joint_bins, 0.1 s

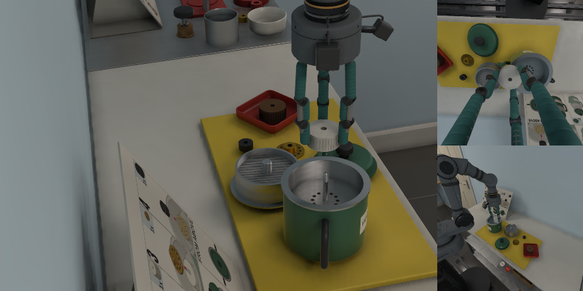R joints 11 -10 -3 130 -18 62 -76, 441 -38 181, 0 -1 -100, -85 52 -1, 51. Torso joints 802. Base. Camera 513 933 815, 8 -82 -56, -100 -6 -6

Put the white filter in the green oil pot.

120 127 128 128 128 128 137 83 128 128 128 128
